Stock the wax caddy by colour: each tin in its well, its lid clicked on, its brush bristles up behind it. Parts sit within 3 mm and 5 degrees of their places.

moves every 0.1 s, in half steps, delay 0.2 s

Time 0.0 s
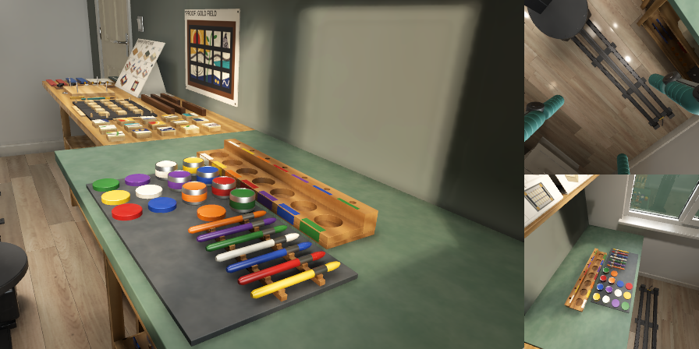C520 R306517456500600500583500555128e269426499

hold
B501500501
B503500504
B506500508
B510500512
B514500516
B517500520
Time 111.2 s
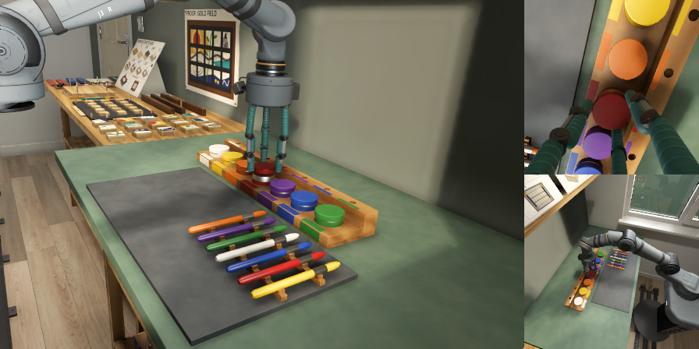C520 R503571467500600501495499600054e459480433

R500506500
R500512500
R500516500501500498500
R500516500e501510494
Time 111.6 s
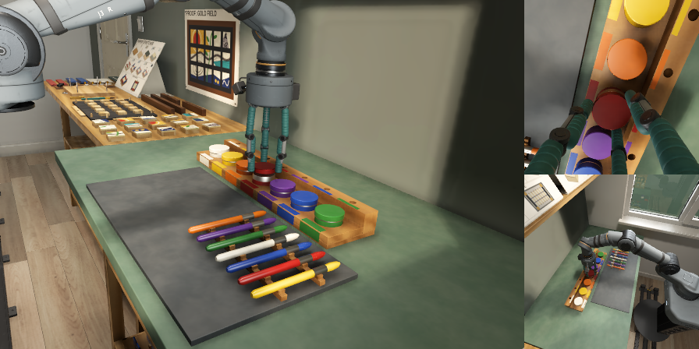C520 R503572467500600501495499600054e459480433

R500516500
R500516500
R500516500
R500522500
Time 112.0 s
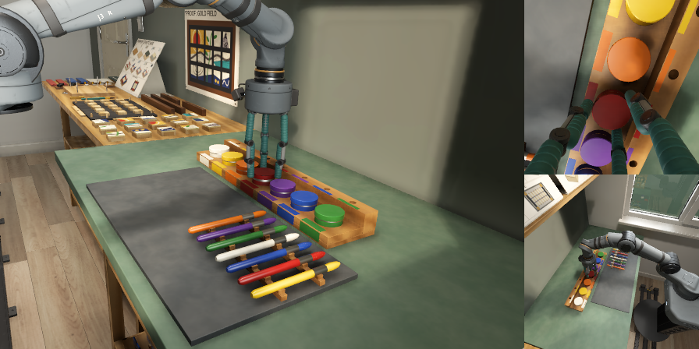C520 R503575467501600501495499600054e459482433

hold
hold
R500510500
R500502500
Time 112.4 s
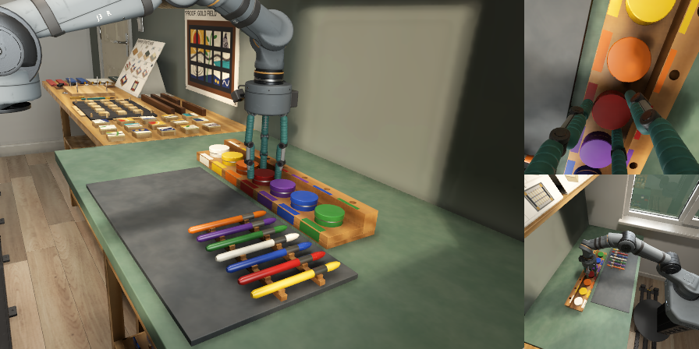C520 R503576467501600501495499600054e459483433

R500500500
R500500500500500500511
hold
hold
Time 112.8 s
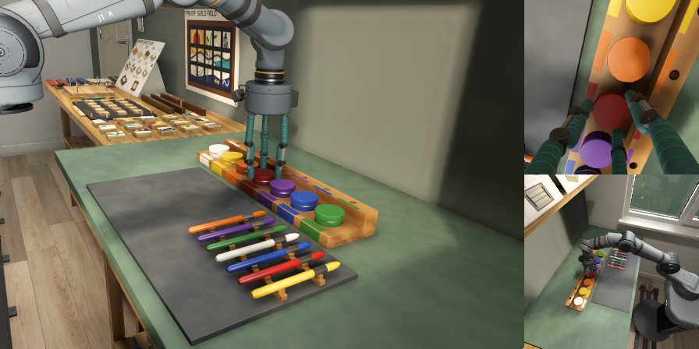C520 R503576467501600501495499600054e459482433

hold
R500498500
R500486500
R500476496
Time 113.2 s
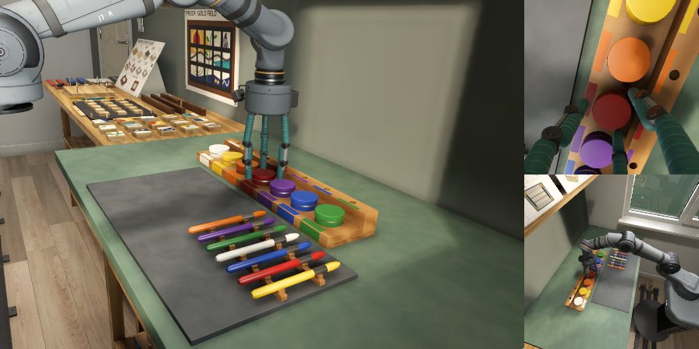C520 R503576467501600501495499600066e459482433

R494478478500502500500
R485486457499506502500
R478496430498516503500
R470502410495526504464
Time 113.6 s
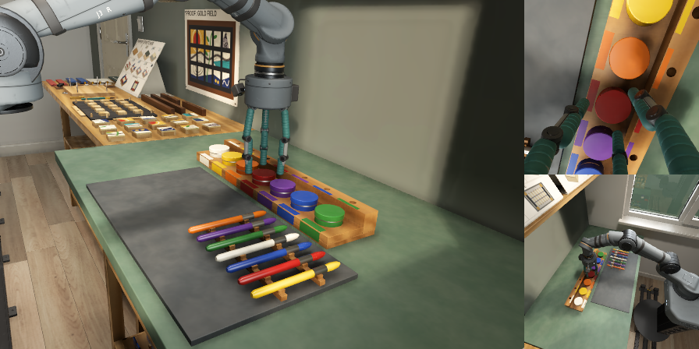C520 R503572466501600501496499600066e458479431

R467506399494532506500
R466506398494534506500
R466508398494534506500
R466508401493532508500
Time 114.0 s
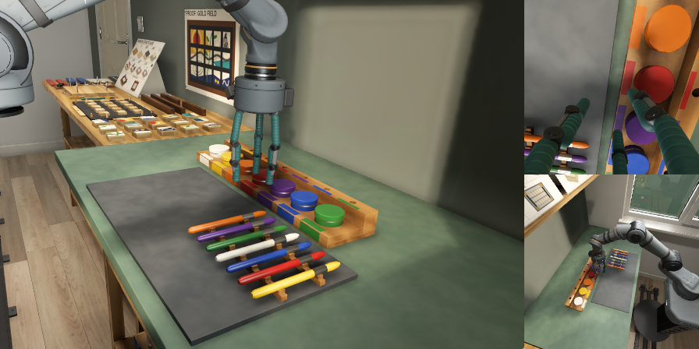C520 R497572450499600499510501600064e456470419

R468506402493530508500
R470506410494526506500
R477504434496516503500
R486502460499508502500
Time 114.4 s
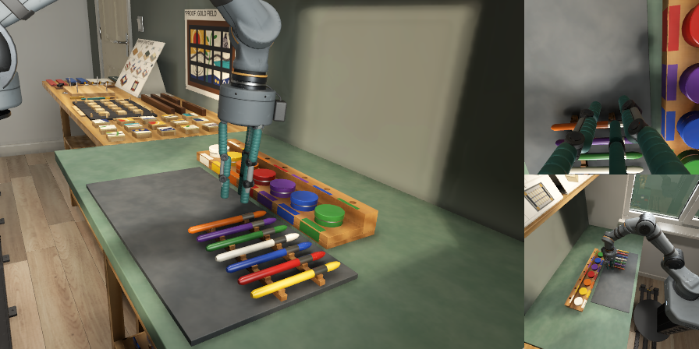C520 R489574426493600496537506593030e454464406

R494502483499502502500
hold
hold
hold
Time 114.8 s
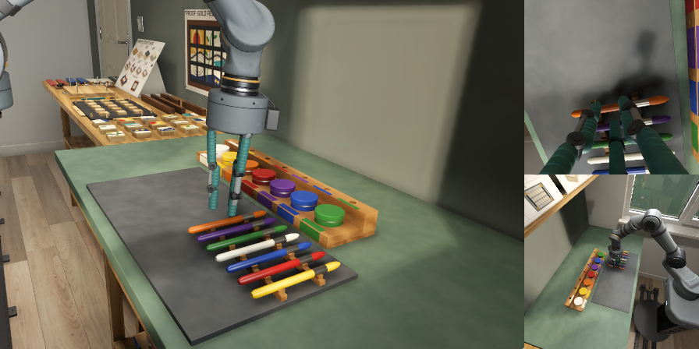C520 R485574416492600496544507589030e453461399

R500506500
R502512501
R502520501
R502526501
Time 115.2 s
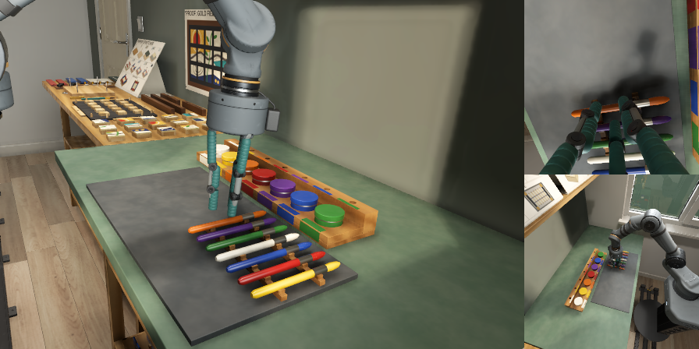C520 R485575416492600495544508589030e453461400

R500524500
R500518500
R500512500
hold
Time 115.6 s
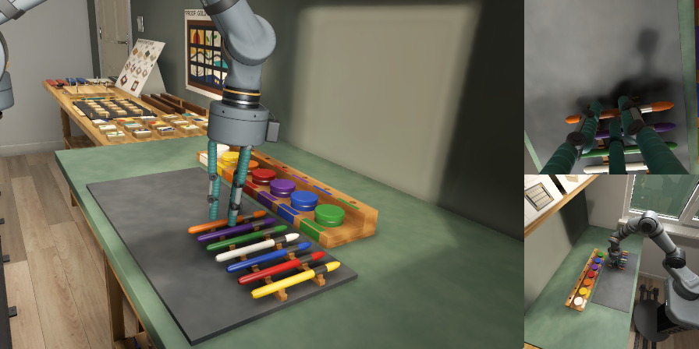C520 R485580416491600495544508589030e455464401

hold
R500500500
R500500500500500500470
hold
hold
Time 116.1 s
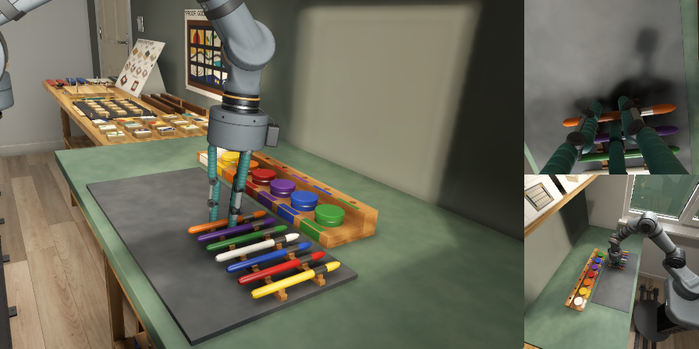C520 R485581416492600495544508589030e456465401

hold
hold
hold
hold
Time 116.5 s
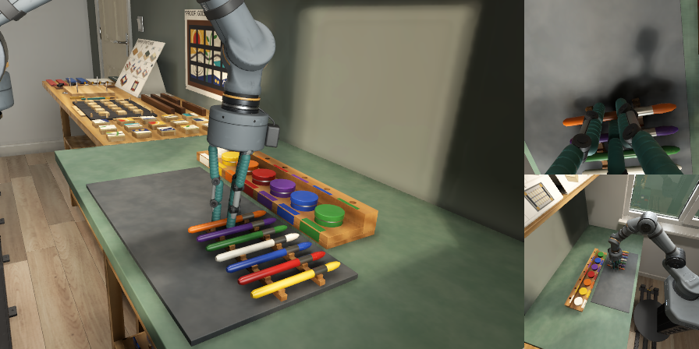C520 R485581416491600495544508589020e456465401

hold
R500492500
R500480500
R501466503502500497500
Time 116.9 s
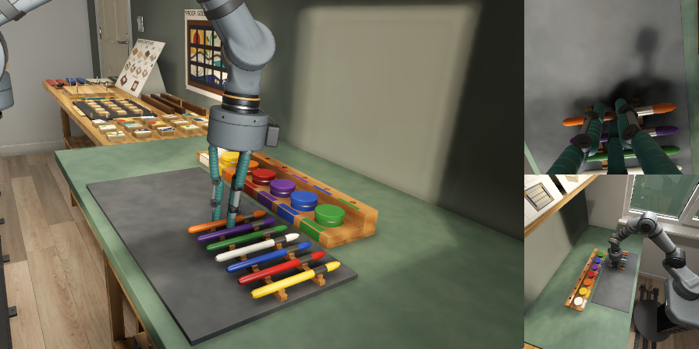C520 R485581416491600495544508589019e456465401

R501456507505502491500
R502454517511502485500
R504462534519502479500
R505468549523502476500
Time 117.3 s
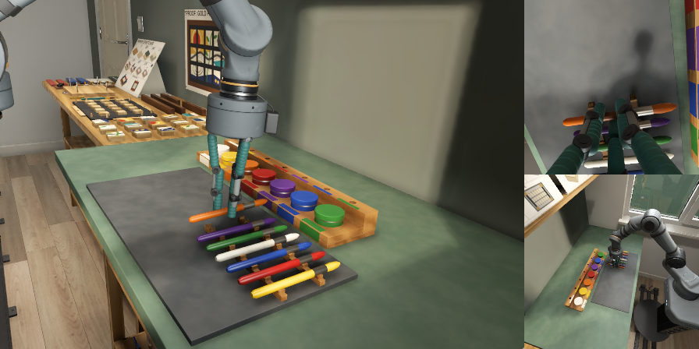C520 R486575417495600497545505589019e452460399

R506472559524500474500
R506474567524498474500e458484485
R505476576526498474500e464490494
R507476582526496474500e472494505
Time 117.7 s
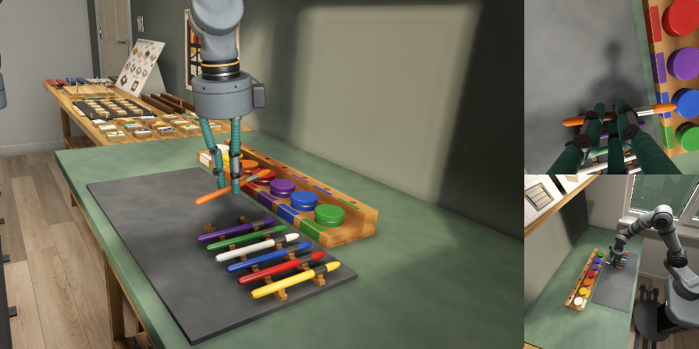C520 R487567426513598512544484588019e442453396

R507478589524496474500
R507480589524496474500
R507482585525498473500
R507484582525500473500
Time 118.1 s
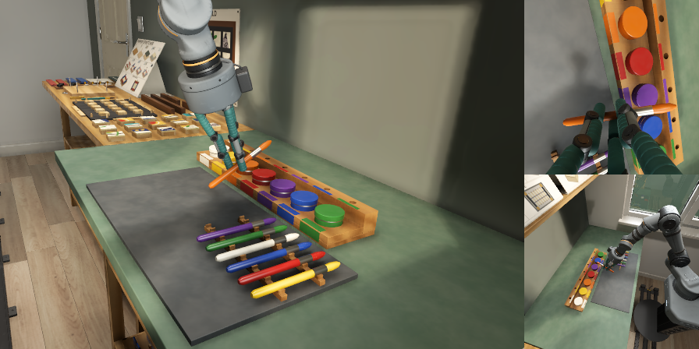C520 R489562444532590529537460584019e436451397

R510484579523500472500
R511484578521500471500e502522565
R512484573522502469500
R514486570520504468500
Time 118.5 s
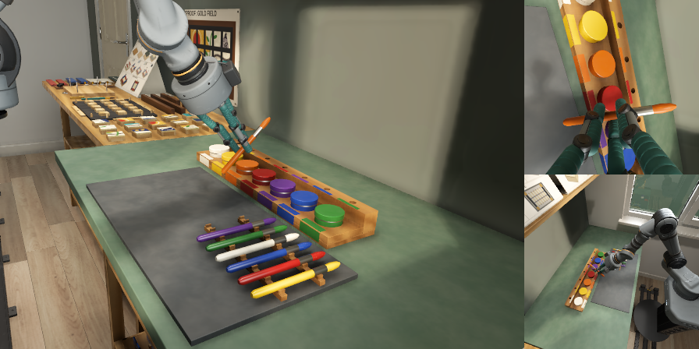C520 R491558462549575544525439575019e435452408

R516488562518504469500
R518490554518504469500
R519492548519504467500
R519494540519506467500
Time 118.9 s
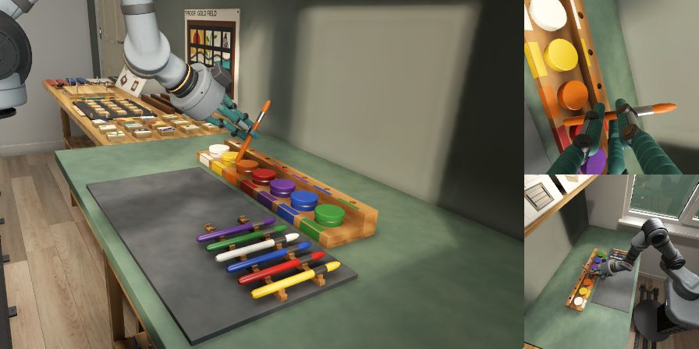C520 R494555476565555553511425565019e435459422

R519496536516506468500
R519496531516506468500
R521498528517506470500
R522500522515506478500
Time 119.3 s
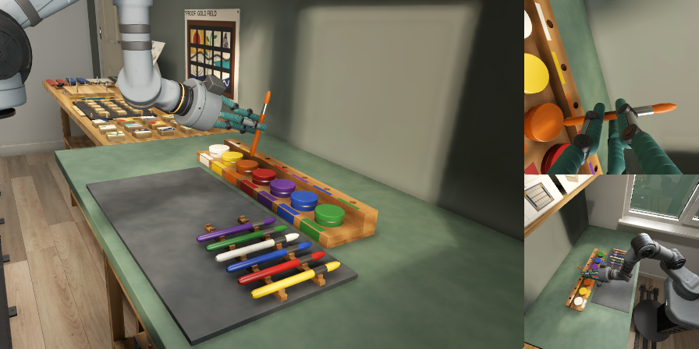C520 R498553486577531555494417555019e435473435

R521502516510504487500
R515502511506502494500
R506502506
R501500503501500498500
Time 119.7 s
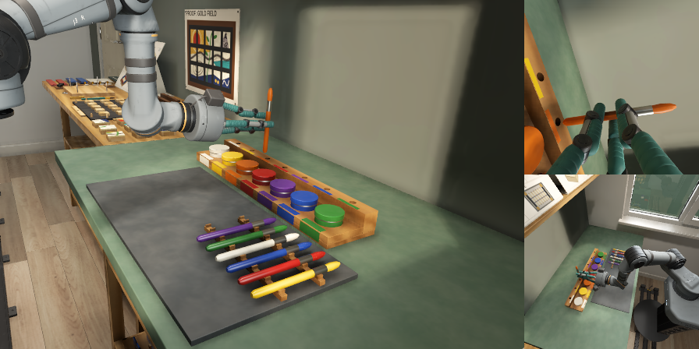C520 R503553491583512554482414547019e436486441

R500500500
hold
hold
R500512500497500501500
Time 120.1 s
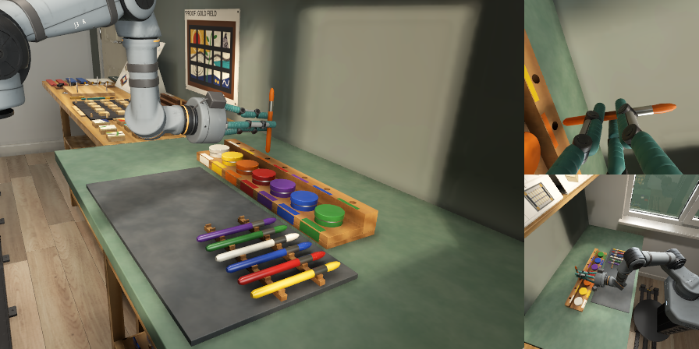C520 R504553491584510554480414546019e436488441

R499524497496500500500
R498528499
R500524500
R500528500
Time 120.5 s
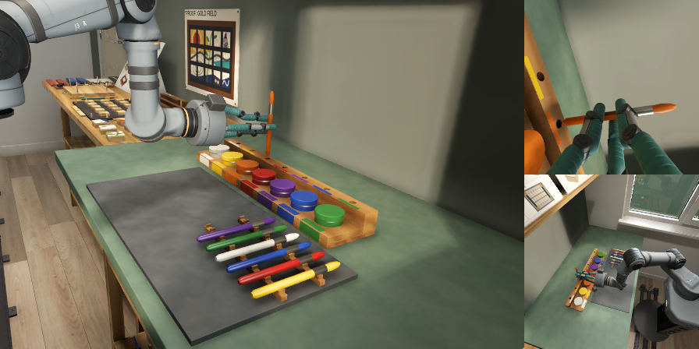C520 R504556491584511554480414548019e437490442

R501534498
R500534500
R500530500
R500522500
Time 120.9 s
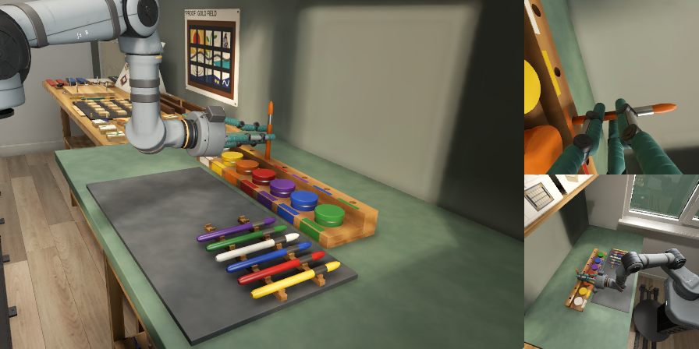C520 R504562491584511554480414548019e437496443

R499514497
hold
R500502500
hold
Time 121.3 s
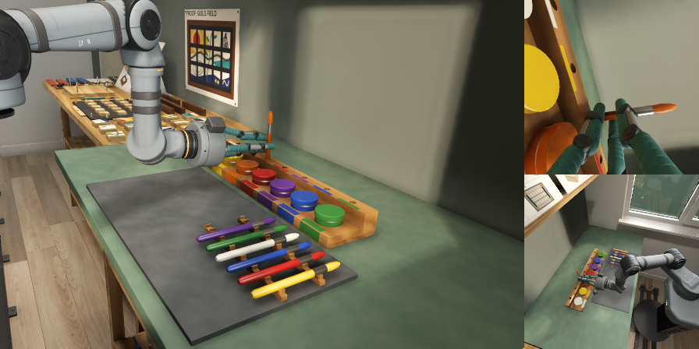C520 R504567491584511554480414548019e438501444

hold
R500502500500500500511
hold
hold
hold
